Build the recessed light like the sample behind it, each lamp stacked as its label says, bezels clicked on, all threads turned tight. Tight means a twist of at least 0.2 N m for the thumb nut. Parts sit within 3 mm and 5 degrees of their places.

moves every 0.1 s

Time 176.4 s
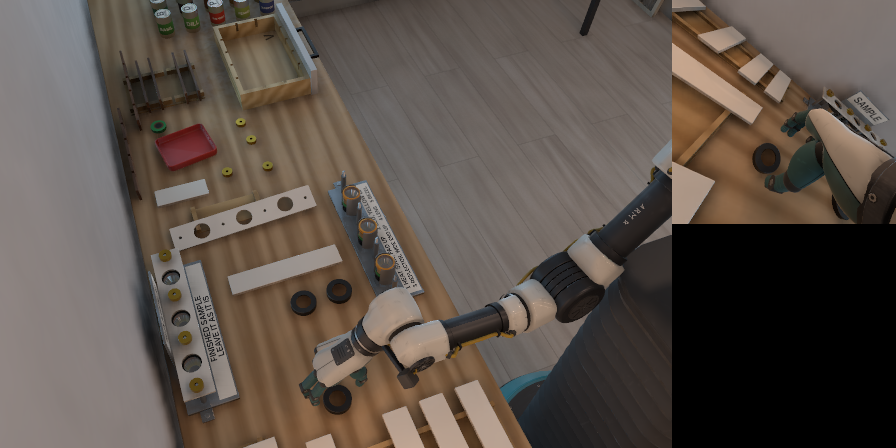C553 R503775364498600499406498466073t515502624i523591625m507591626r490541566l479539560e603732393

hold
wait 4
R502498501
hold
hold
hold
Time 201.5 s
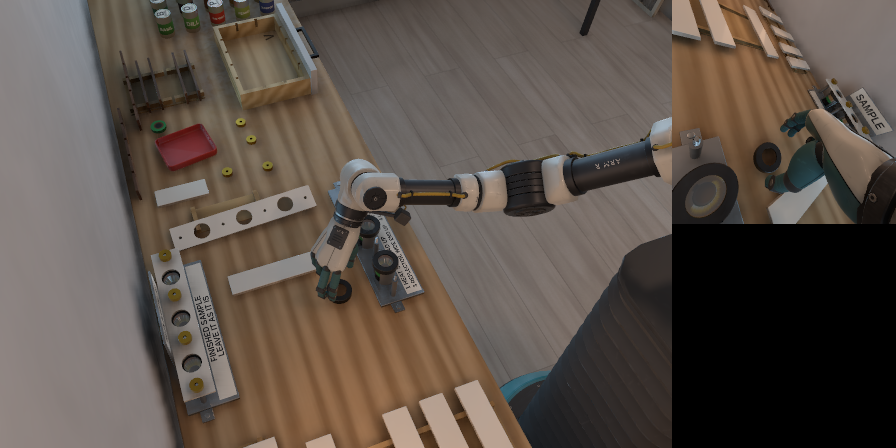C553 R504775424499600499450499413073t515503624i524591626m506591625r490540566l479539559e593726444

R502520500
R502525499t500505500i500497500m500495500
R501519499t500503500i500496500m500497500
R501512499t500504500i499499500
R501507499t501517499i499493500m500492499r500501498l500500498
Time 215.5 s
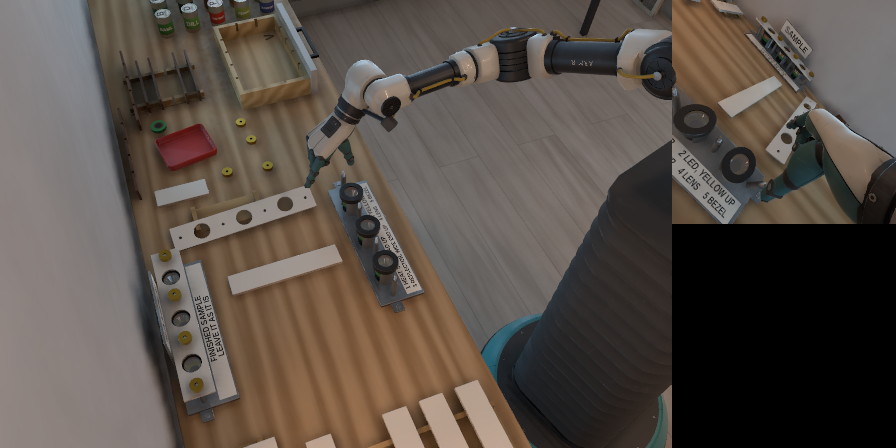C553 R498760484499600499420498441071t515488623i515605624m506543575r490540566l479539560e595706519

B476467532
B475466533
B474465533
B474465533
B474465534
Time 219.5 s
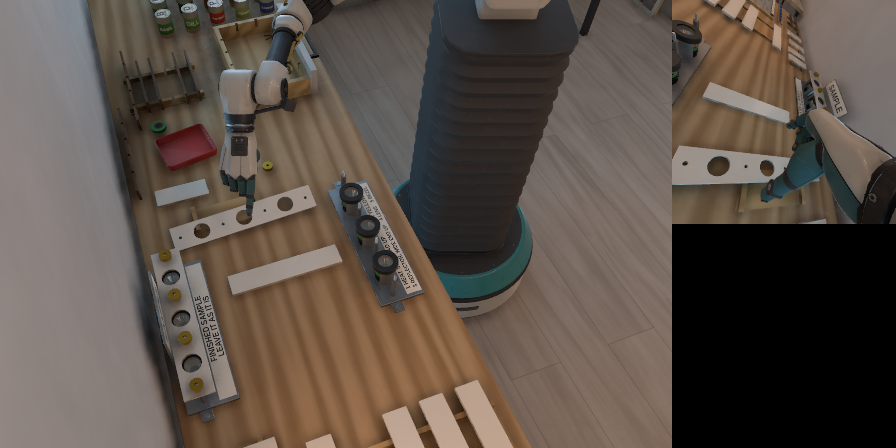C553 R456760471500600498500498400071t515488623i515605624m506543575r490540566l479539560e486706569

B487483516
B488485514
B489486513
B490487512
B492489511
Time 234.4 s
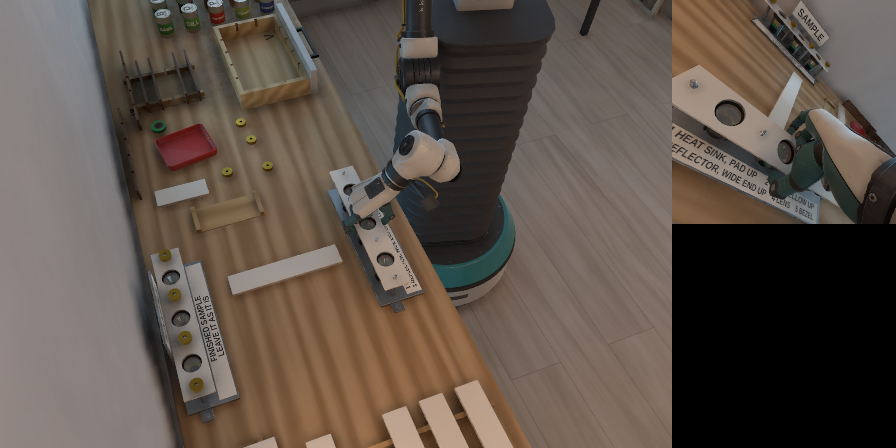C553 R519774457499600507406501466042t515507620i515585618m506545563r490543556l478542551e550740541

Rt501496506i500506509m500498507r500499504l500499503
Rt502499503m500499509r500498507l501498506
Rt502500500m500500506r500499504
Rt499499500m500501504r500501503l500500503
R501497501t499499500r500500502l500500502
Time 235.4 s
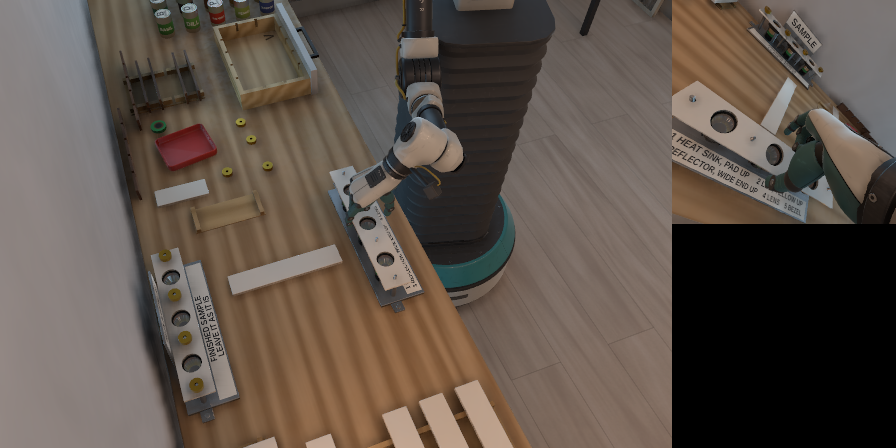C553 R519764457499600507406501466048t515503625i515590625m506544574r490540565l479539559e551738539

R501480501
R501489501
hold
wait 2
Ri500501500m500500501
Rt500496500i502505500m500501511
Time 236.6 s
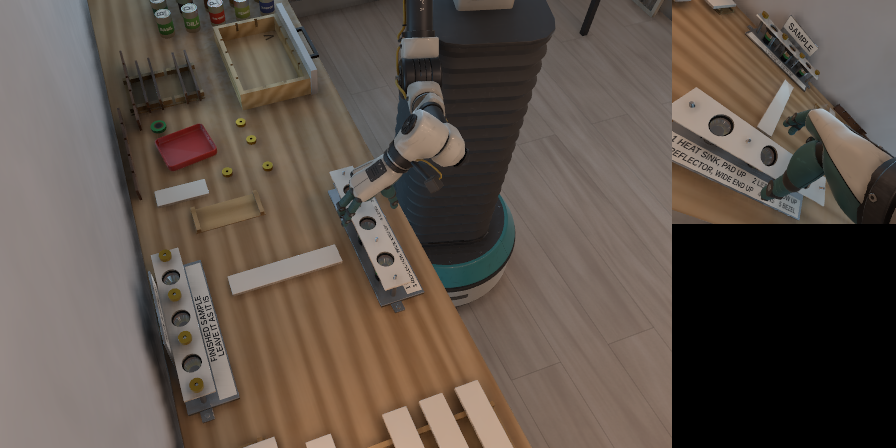C553 R519760457499600507406501466096t515489623i524605624m506598626r490540566l479539559e551737538

hold
Rt500499500i500501500
hold
hold
hold
B497500497
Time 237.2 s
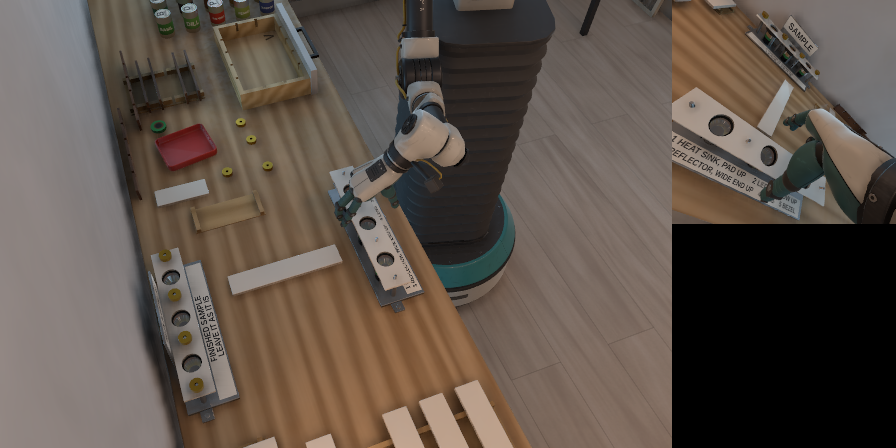C553 R519760457499600507406501466096t515487623i524606624m506606625r490540566l479539559e551737538

B486501487
B470502473
B456503459
B445504449
B442505446
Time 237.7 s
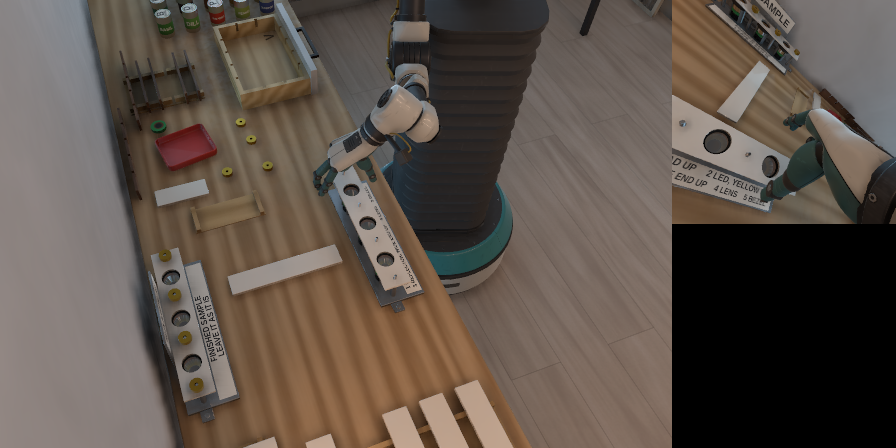C553 R505760482499600507403501476096t515487623i524606624m506606625r490540566l479539559e545738560

R501499500 B443505447
B451504454
B465503466
B482502482
hold
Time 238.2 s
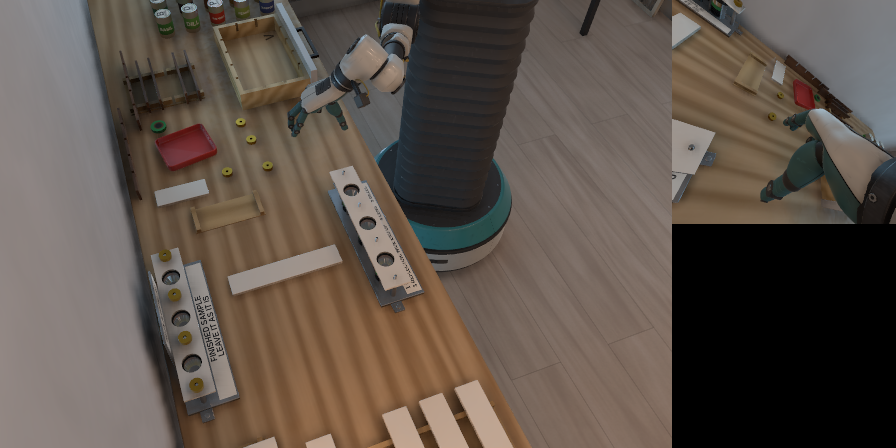C553 R492759519500600507401501490096t515487623i524606624m506606625r490540566l479539559e542737588

hold
hold
hold
R502496505
hold
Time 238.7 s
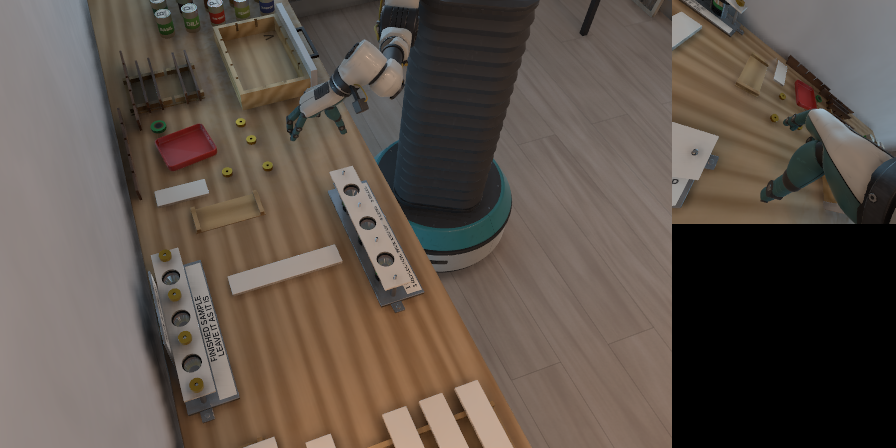C553 R491760517500600507401501490096t515487623i524606624m506606625r490540566l479539559e542738588

hold
hold
R500499500t500503501i500499500m500498500
R495498505500498500500t500517501i500488501m500488500
R487498511499495500500t500517501i500486501m500488500
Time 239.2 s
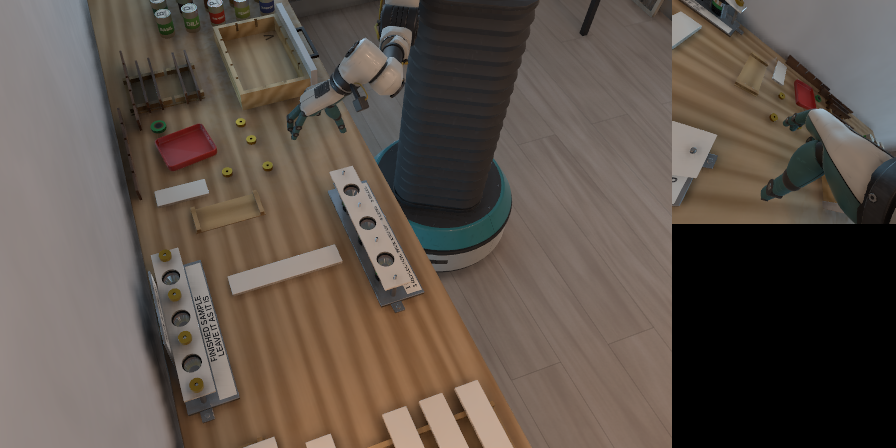C553 R491760517500600507401501490096t515489623i524605625m506605625r490540566l479539559e541738588

R475498519498491501500t500513500i500487500m500488500
R465499525498488501500t500512500i500488500m500488500
R458498530498486501500t500514500i500488500m500488500
R454498531498485500500t500508500i500487500m500488500
R453498533498484501500t500505500i500495500m500489500
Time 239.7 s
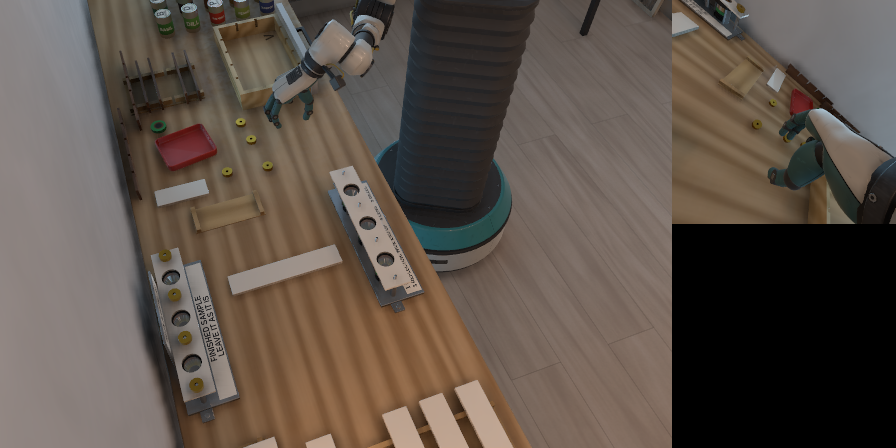C553 R473760529499600504405500469051t515515624i524580625m506583625r490540566l479539559e523742605

R453498532497484501500t500503500i500495500m500495500
R454497532497484501500m500496500
R454498532498485500500t499500500i500499500m500499500
R455504532498485500500t500505500i500497500m500496500r500500499l500500499
R458511529498486500500t500502500i500499500m500499500r500500501l500501500
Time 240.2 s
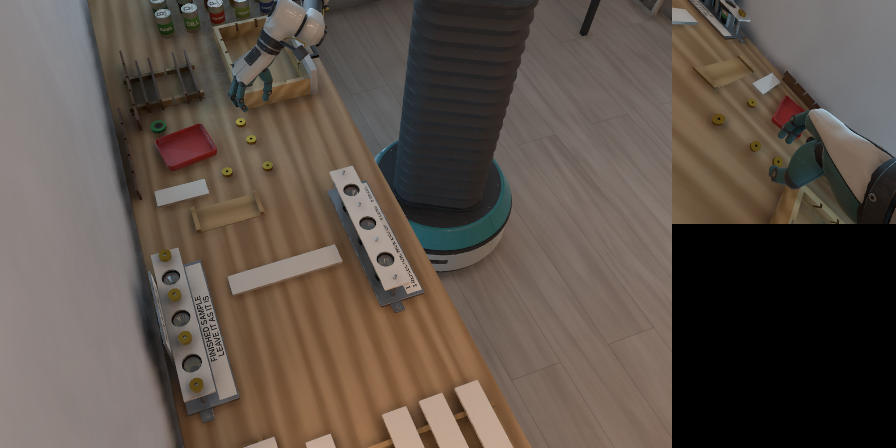C553 R449761545497600500417497445043t515517624i524576625m506575625r490540566l479539559e492728636

R469522522498489500500t501508499i500495499m500497499r500500499l500500499
R479530515498493501500t500499500i500501500m500501500r500500501l500500501
R491528507i500501500
R497520502
R500510499500499500500
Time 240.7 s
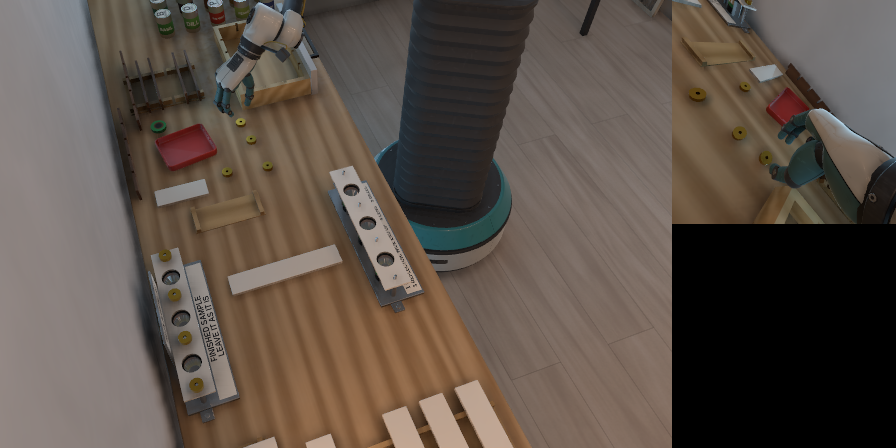C553 R439773551497600497423496436040t515519624i524575625m506575625r490540566l479539560e487721645

R501505499
R501500500
hold
hold
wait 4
R501498499
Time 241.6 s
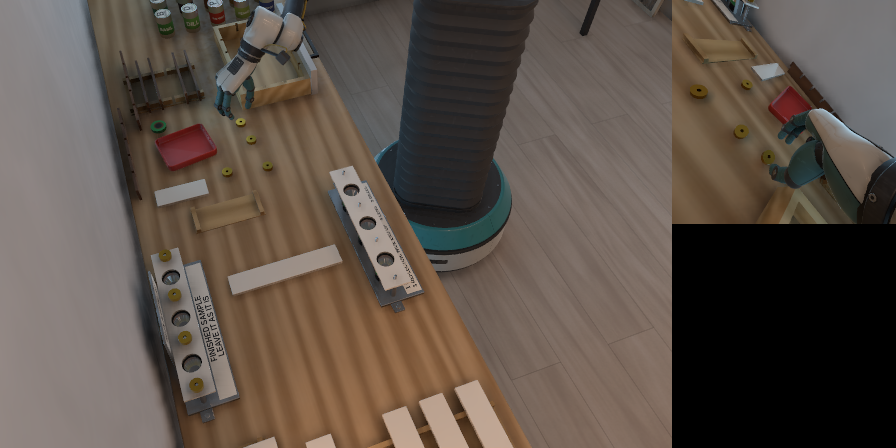C553 R439775551497600497424496435041t515519624i524575625m506575625r490540566l479539560e487722645

hold
hold
hold
R501511500t500505500i500496500m500495500
R501522500
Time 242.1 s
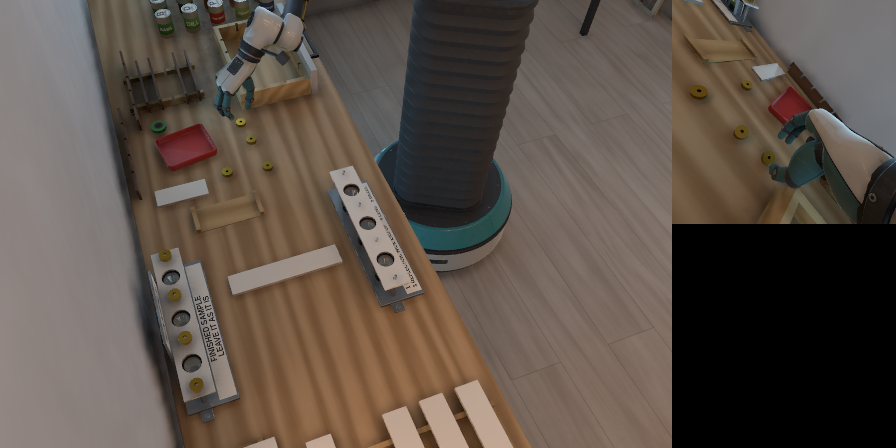C553 R439776551497600497424496435039t515520624i524574625m506574625r490540566l479539560e488723644

R502525500t500504500i500496500
R502519499t500504500r500500499l500500499
R501513500t500499500i500501500r499500500l501500500
R501508500t500505499i500498500m500497499r500500499l500500499
R501503500t500499500i500499500m501500500r500500501l501500500
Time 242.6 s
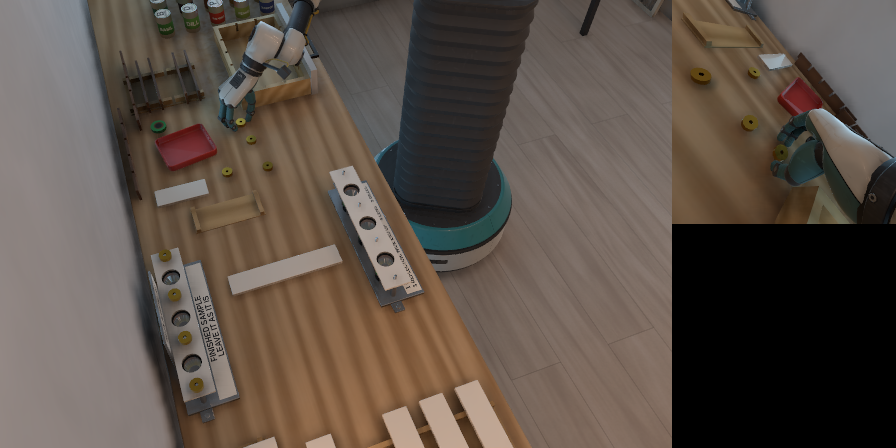C553 R440785551497600497424496435031t515524624i524571625m506570625r490540566l479539559e494729641

Rr501500500
Rr500500501
Rm500501500
hold
Rt500504500i500496500m499495500
Rm500496500
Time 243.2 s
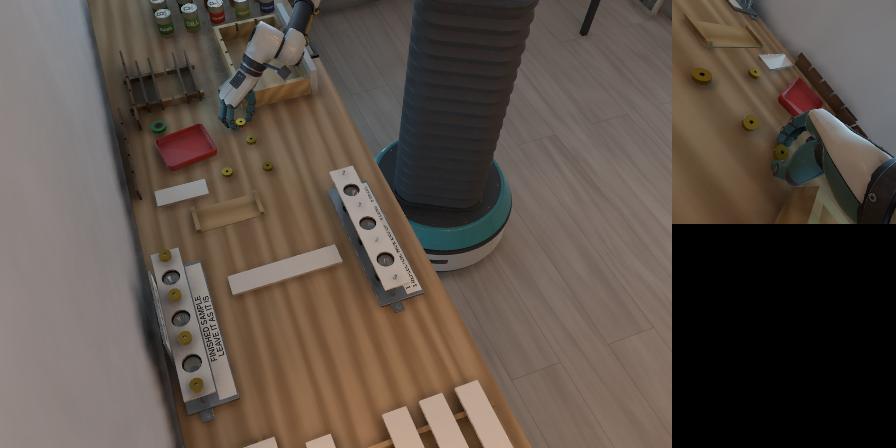C553 R440785551497600497424496435028t515525624i524568625m506568625r490540567l479539559e494730641

Ri500496500m500496500
Rt500505500i500496500m500495500
Ri500496500
Rt500505500i500496500m500495500r500500499
Rt500506500i500496500m500499500
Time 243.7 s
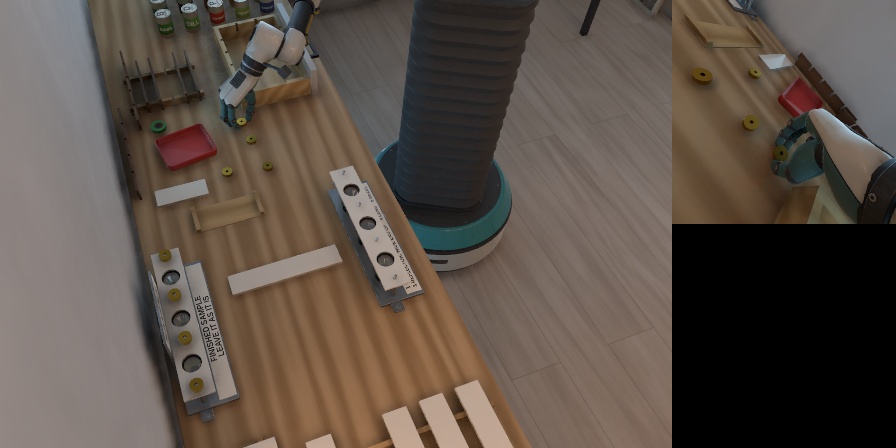C553 R440785551497600497424496435021t515525625i524562625m506563626r490540566l479539559e494729641

Rt500502500i500496500m500501500
Ri500495500
Rt501510498i499498499m500496499
Rt502521494i498493497m500490497r500501498l500500498
Rt503531489i498489495m499486494r500500497
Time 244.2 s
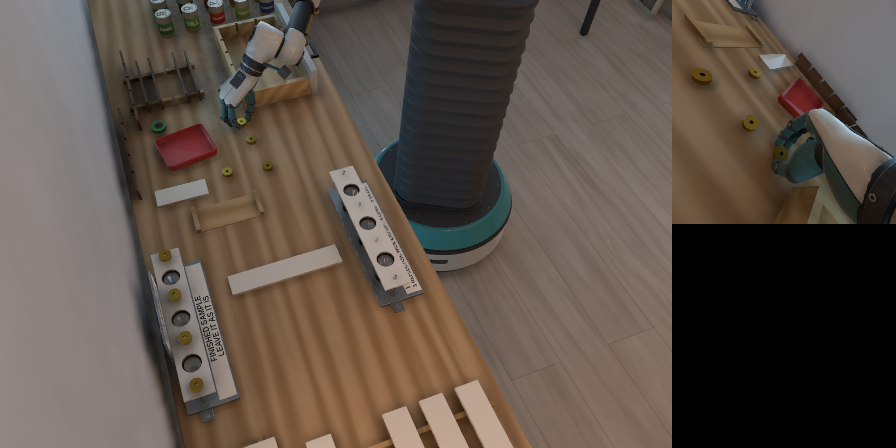C553 R440785551497600497424496435018t515527625i523560625m507562625r490540565l479539558e494729641

R500498500t503532488i498487495m499487494r500500497l500500497
R500490500m499486494r500500497
R500475500t503529489r500500497l501500498
R501459500t502521493i498491497m500489495r500500497l501501498
R506449497500498501500t502520494r500500497l500501498
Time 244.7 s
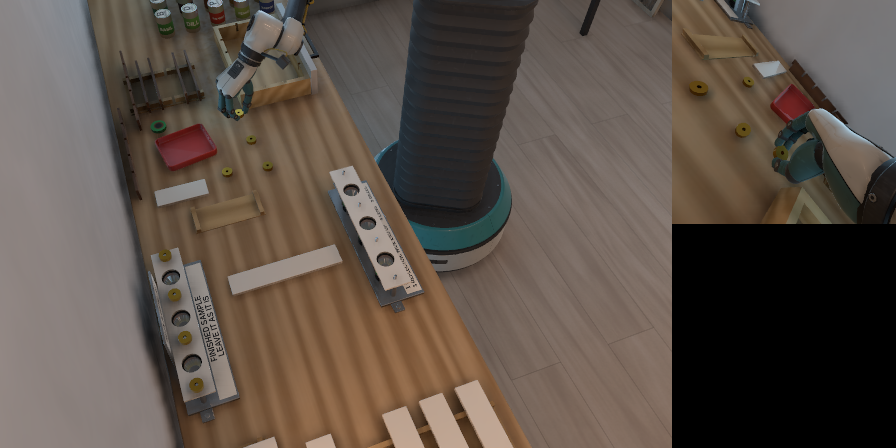C553 R439775551497600497424496435017t515529624i524559625m506562626r490540560l479540555e489724644

R512446491500494500500i498492497l500500498
R520455483500488500500t501521494r500501497l500500498
R527471477500483500500t501524492i498490496m499488494l500501498
R531486473500481500500t501522493i498491497m499489495l500501498
R533493471500480499500t501521493i498492497r499501499
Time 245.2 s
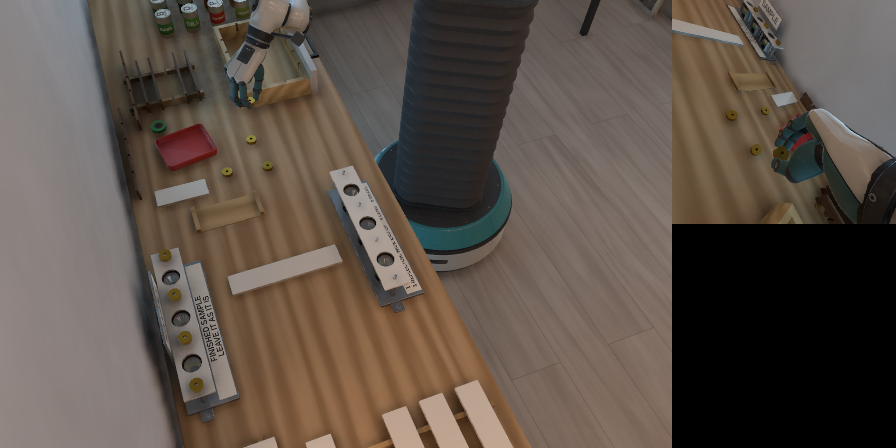C553 R451760541497600496442495419017t515528625i524559625m506562625r491541557l479541552e483717643

R533496471500480499500r499501499l500501499
R533497472500479500500
R532498473500480500500
R533497472500480500500t500521493r500502499
R533497472500479500500
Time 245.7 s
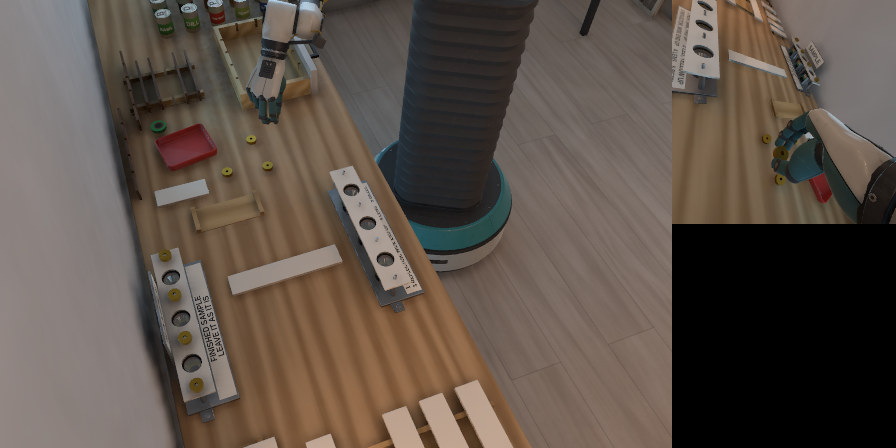C553 R467759527499600496473496404017t515529625i524559625m506562625r490543556l478542551e493729630

R533497472500479500500
R532498473500480500500
R533497473499480500500
R533497473499480500500
R532497473500480500500
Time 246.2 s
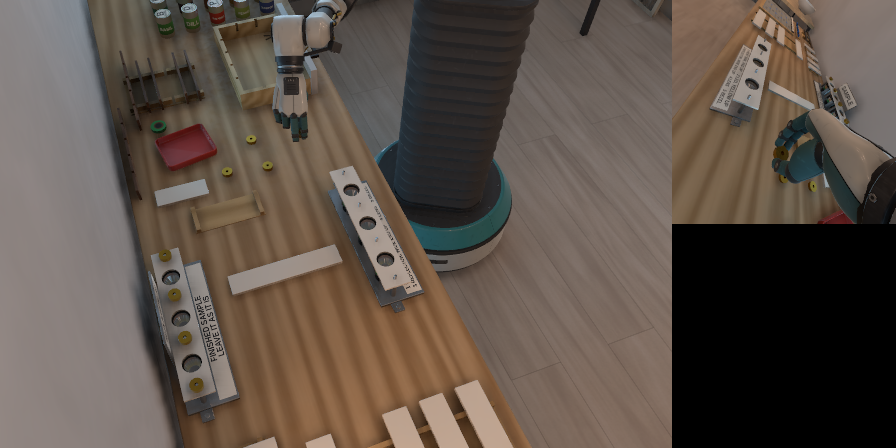C553 R482759513501600496508495400017t515529625i524559625m506562625r490543556l478542551e503734613

R533497472500479500500
R533496472500480500500
R533496473500480500500
R533496473500480500500
R531497475499481500500
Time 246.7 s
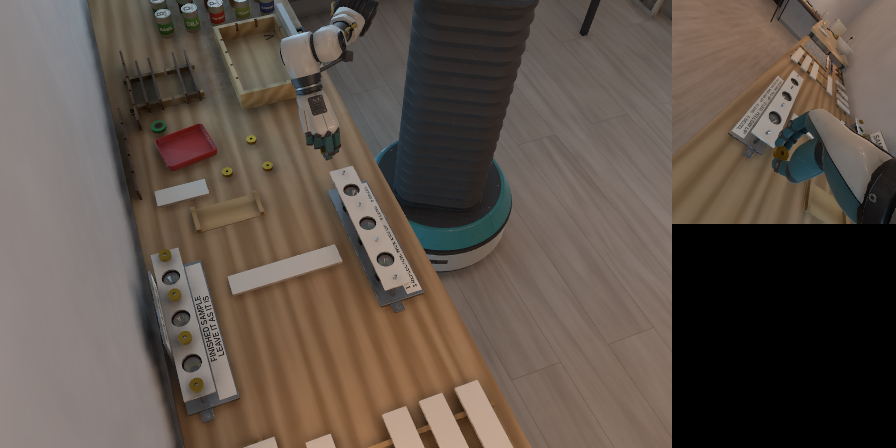C553 R498758499502600497542496409017t515529625i524559625m506562625r490543556l478542551e514732594

R529497477499482500500t500521493
R523499482500485501500
R515501488500490501500
R508503494
hold
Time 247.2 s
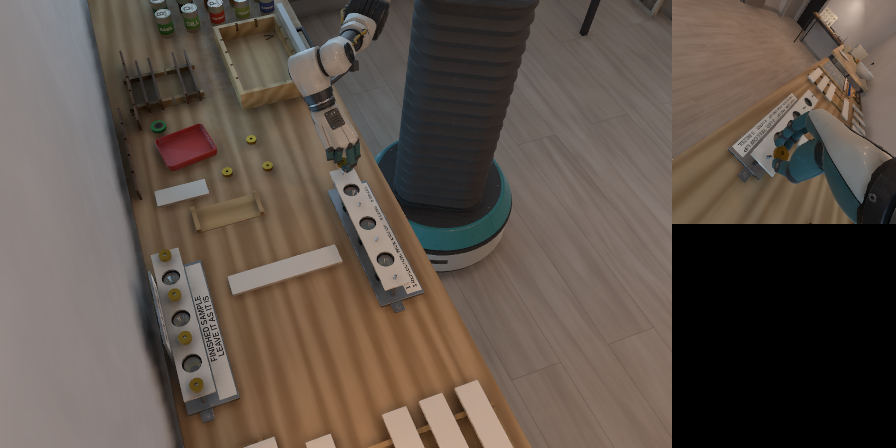C553 R506759492502600497558496418017t514529624i524559625m506562625r490543556l478542551e521727583

R502499501
hold
hold
hold
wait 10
R502502502
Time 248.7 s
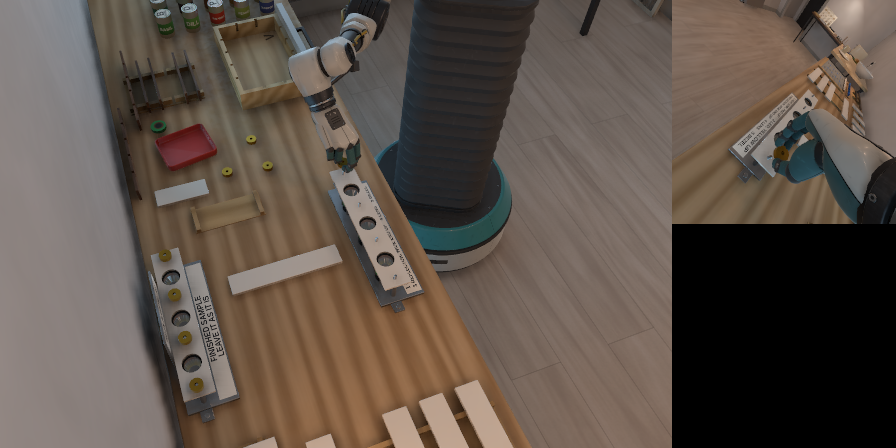C553 R506759492502600497557496418017t514529624i524559625m506562625r490543556l478542551e521728583

R503505503
R503508503
R502509501
R501508501
R501506501
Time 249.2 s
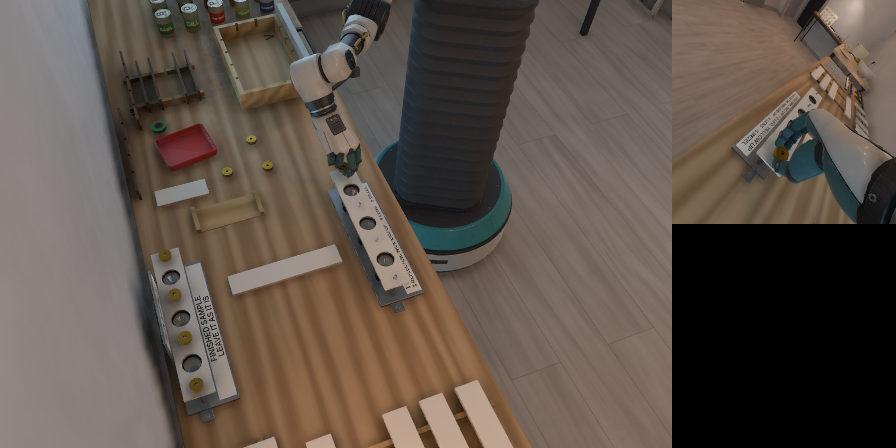C553 R507764493502600497557496418017t514529624i524559625m506562625r490543556l478542551e522729584

R501504501
R502504501
R501502501
hold
Rt501520494m500487495
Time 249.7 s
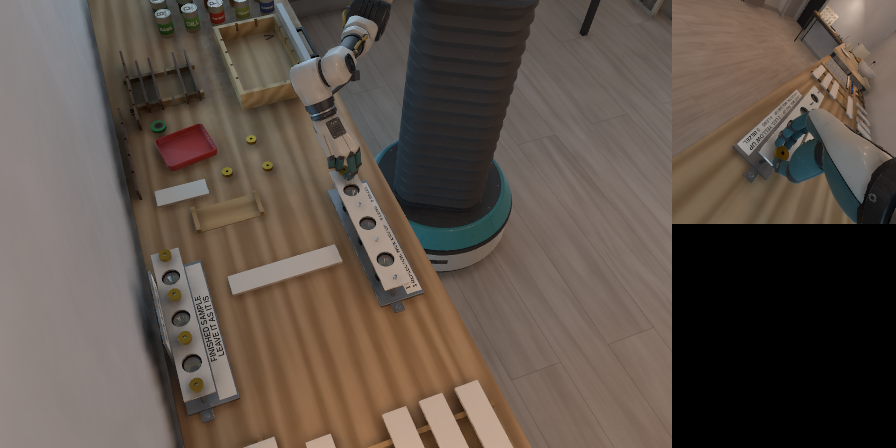C553 R507766493502600497557496418017t514529624i524559625m506563625r490543556l478542551e522729584

R501497501t501521493m500486494
Rt501520494m500487494
R501498501t502523492i498491497m500486493
R501499501t502525491i498489496m499484492
R501499501500511500500t503528490i498488496m499483492
R502499500500533500500t501521493i499492497m499487494
R502499500500550500500t501520494
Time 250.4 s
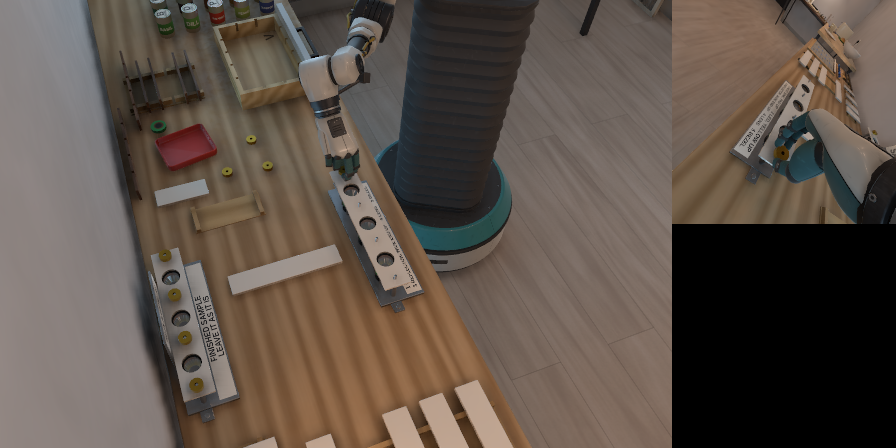C553 R507766492501600496533496406016t514529624i524559625m506563625r490543556l478542551e525732587

R502499500500557500500t502521493i498492497m500486494
R501499499500558500500t503525492i498490497m500484493
R501499499500559501500t504527490i497489496m500483492
R500499500500554501500t504528490
R501499500500536501500
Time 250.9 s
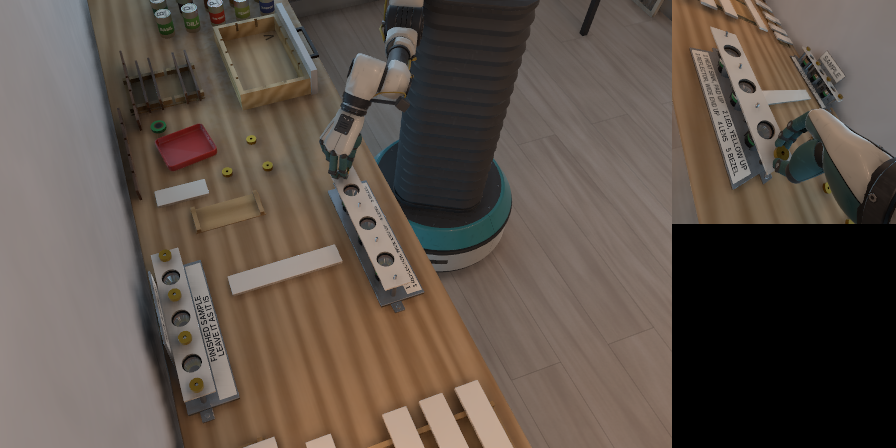C553 R507766492498600496443496418016t513529624i523559625m508563625r490543556l478542551e545738588

R501499501500516501500m498483492
Rt503521493i499492497m498486494
Rt503520494i499493497m498487494
Rt503521493i499492497m499486494
R496499500t501511497i499496499m500493497
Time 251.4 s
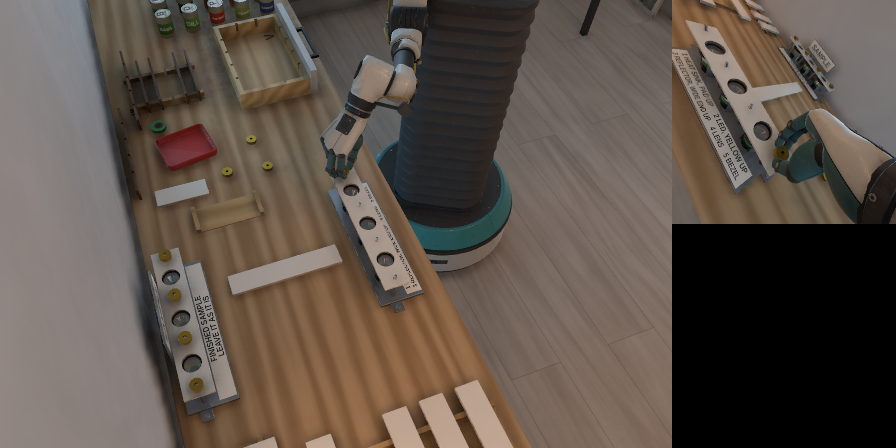C553 R507766492497600497438496422017t514529624i524559625m506563625r490543556l478542551e547737587

R488500498500498500500t499500500i499500500m501500500
R493501491500496500500t499498500i499502500m500503500
R512501482500496501500t498499499i500505500m500507501
R529500485499496500500t499503499i500508501r500499502l500499501
R532499501499496500500t503507498m500504500r500496504l501497503
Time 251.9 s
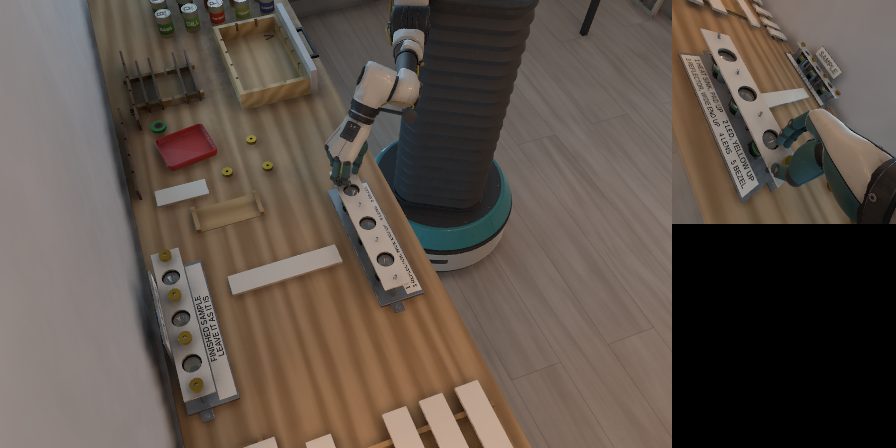C553 R511767487498600496442496419028t513523624i523565625m507567625r490543557l478541551e548735583

R514499523500495500500t502504499i500505500r500499505l501498505
R487497537500496501500t501502500r500499503l500499503
R465497533500496500500r500501505l500500502
R453499519501496501500m498492498l500500502
R462500499501496500500i498493499m498485497
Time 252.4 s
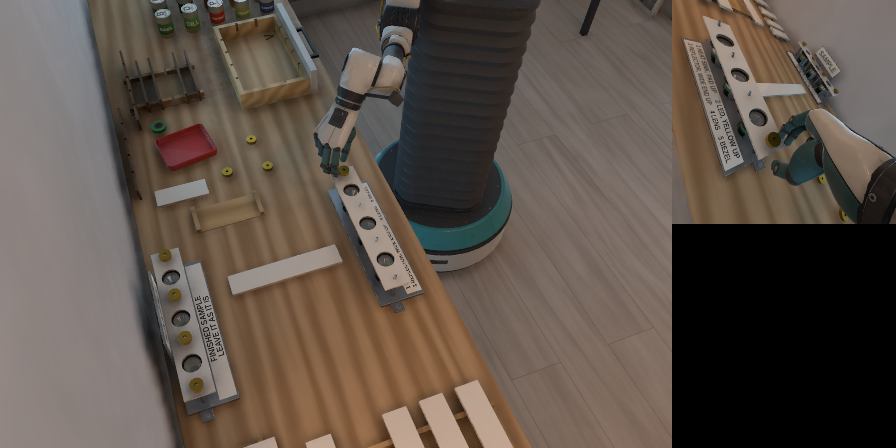C553 R501767498497600497449496414030t515525624i524571625m507569625r490541564l478539556e542741593

R488498477500496500500i498492499m499496499r500500502
R518497466500497500500i500498500m499500500l501500502
R543498469500497501500m500502500r500499501
R547499488500496500500t501500500i500501500r500499501
R540498508499496499500t514506501l500500501
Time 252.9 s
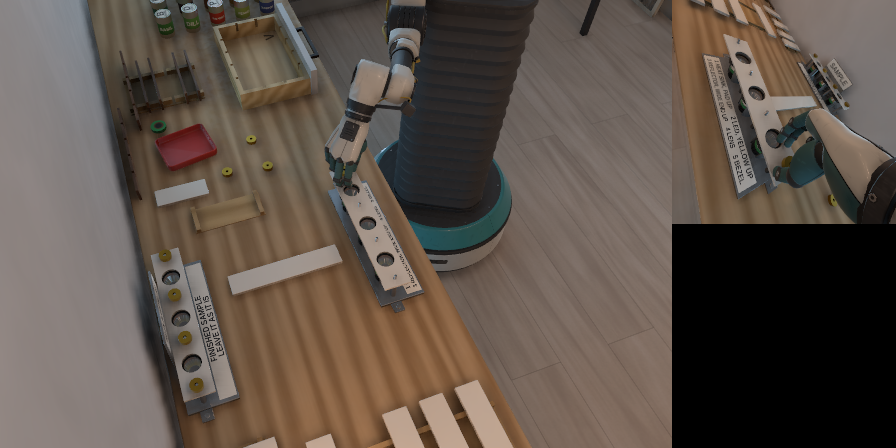C553 R512767488498600496455496411031t512522625i524568625m506568625r490540566l479539559e547736585

R510499526500496500500t509508499l500500501
R480499535500496500500t502502500
R459498527499496500500
R451499512501497501500t499499500m498494499
R464500495501497501500t499500500m498487497
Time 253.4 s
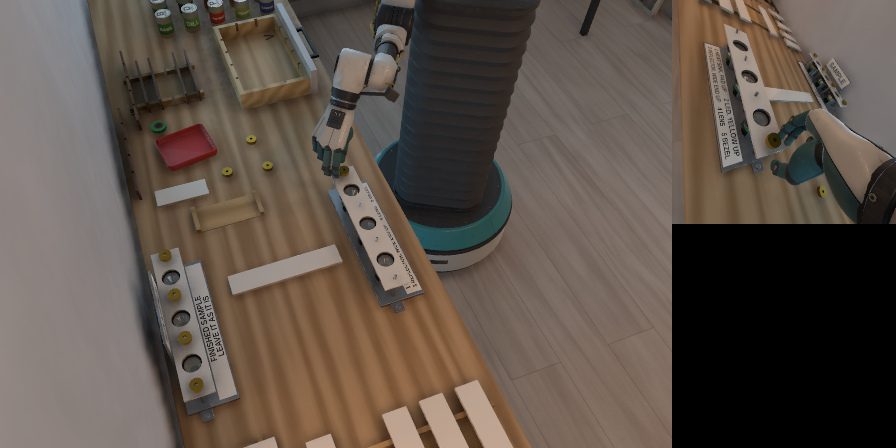C553 R500767497498600496461496408030t516525624i524571625m506570625r490540566l479539559e539741594

R492498476500496500500i499493499m500496500
R523497469500496500500i500498500m500499500
R546497475500496500500
R548498495500496500500m500501500
R538498513499496499500t514507501i500501500
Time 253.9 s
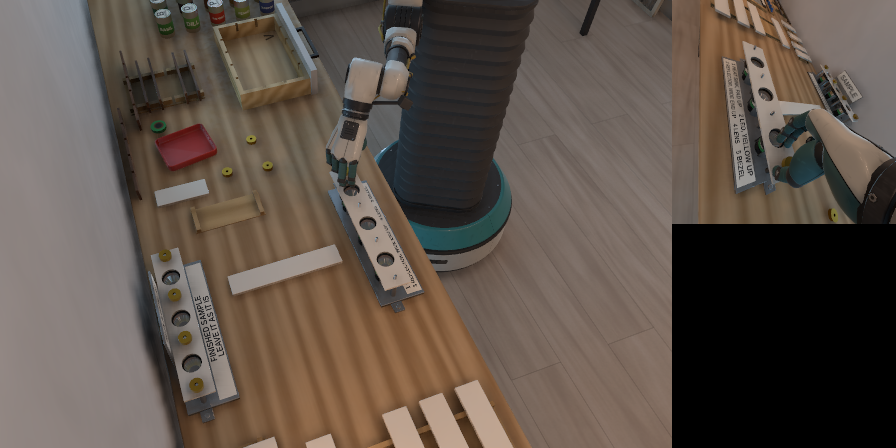C553 R513767488499600496468496405030t512522625i524568625m506568625r490540566l479539559e544737586

R506499528500497501500t508507499
R475499532500497500500t501502500
R456498521500496500500t499500500
R449499505501496501500
R465500489501497501500i498495499m498487497
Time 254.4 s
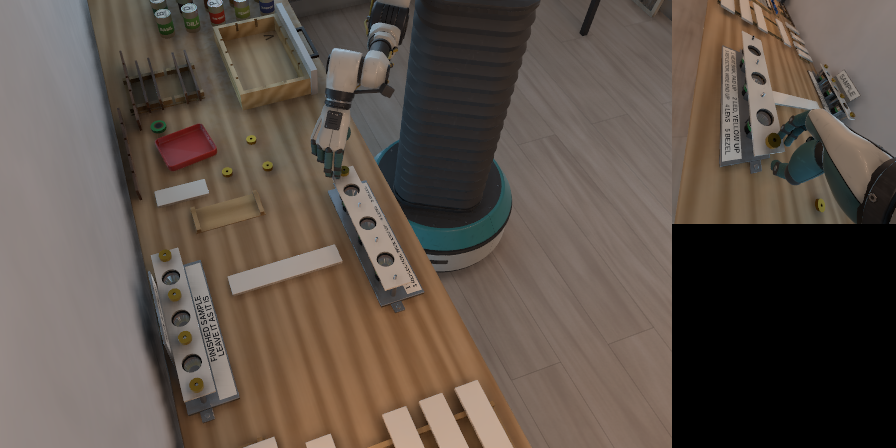C553 R500767496498600496474496403030t515525624i524571626m506569625r490540566l479539559e535740594

R495498475500497500500i498493499m500497499
R528497473500496500500i500498500
R549497482500496500500m500501500
R548498501499496500500
R536498518499496499500t514507500
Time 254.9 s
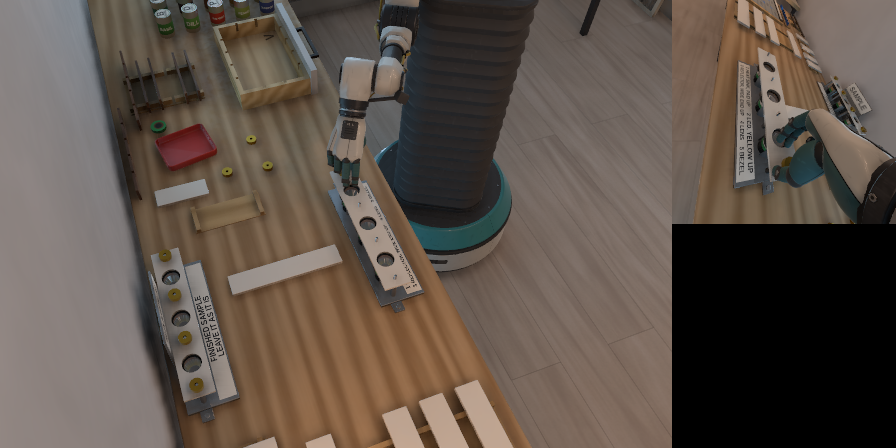C553 R513767489499600496481496402031t513522625i524568625m506568625r490540566l479539559e542737587

R502499528500497500500t507507499
R471499528500496500500t501502500
R453499515500496500500
R449499498501496501500
R467500485501497501500m498488498
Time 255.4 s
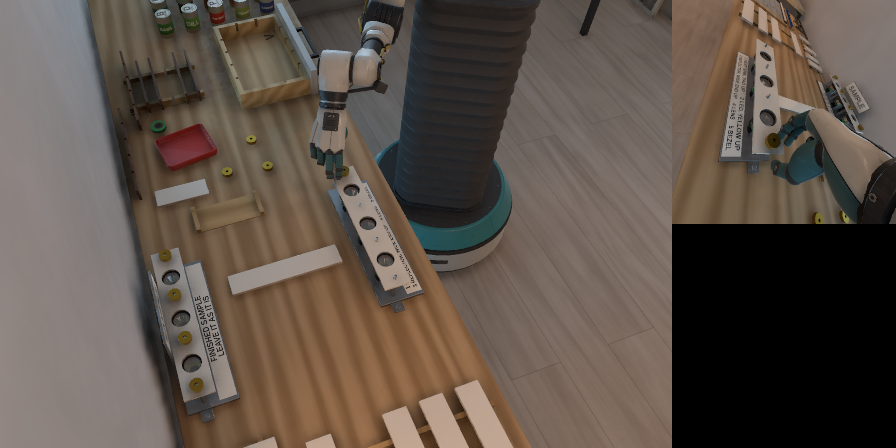C553 R499767495499600496488496401029t515526624i524570626m506569625r490540566l479539559e531739593

R500498474500497500500i498493499m500497500
R531497477500496500500i500499500
R551497489500496500500m500501500
R547498508499496500500i500501500
R533498522499496499500t512509500
